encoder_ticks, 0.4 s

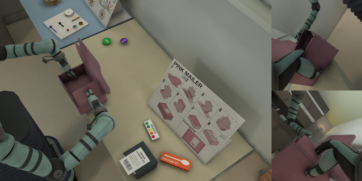R joints 27 29 -13 83 137 -80 -60, 482 -108 87, 12 74 -66, 6 66 75, 58, tips 12 3 105, 18 75 106, 3 71 106. L joints 28 34 -24 98 94 -73 -42, 475 116 21, 26 -19 -95, -5 98 -21, 5, tips 11 -32 103, 18 -48 104, 3 -50 105. Torso joints 249. Base. Camera 290 -825 1207, 30 47 -83, 84 -54 0
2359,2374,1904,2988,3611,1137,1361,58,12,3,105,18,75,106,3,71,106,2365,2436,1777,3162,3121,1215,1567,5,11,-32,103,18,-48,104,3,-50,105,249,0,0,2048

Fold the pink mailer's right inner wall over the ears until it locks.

2365,2375,1875,3015,3495,1189,1367,41,13,1,104,18,63,105,3,67,105,2357,2426,1777,3148,3114,1224,1537,0,14,-44,98,17,-41,101,3,-45,102,248,0,0,2048
